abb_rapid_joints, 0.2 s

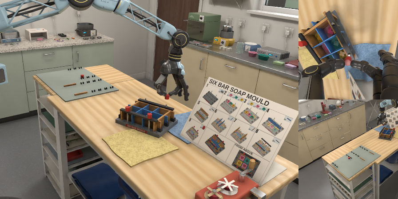R joints 35 66 -15 53 11 70 -18, 695 -587 142, -13 4 -99, 86 -49 -13, 13, tips 0 -21 158, 30 96 176, 0 16 160, -30 95 176. Torso joints 629. Camera -442 -1201 681, 77 49 -40, 55 -83 5
MoveAbsJ [35.5,65.7,-15.0,52.6,11.2,70.1,-17.8], vmax, fine, tool0;
g_MoveTo 13.2;
Set_thumb [0.0,-20.7,158.2];
Set_index [30.3,95.6,175.9];
Set_middle [0.0,15.8,160.2];
Set_ring [-30.3,94.8,176.1];
Set_torso [628.9];

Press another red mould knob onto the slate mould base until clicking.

MoveAbsJ [35.5,66.0,-14.9,52.7,11.2,69.7,-17.8], vmax, fine, tool0;
g_MoveTo 0.6;
Set_thumb [0.0,-13.2,153.9];
Set_middle [0.0,5.2,154.7];
Set_ring [-30.3,94.5,176.2];
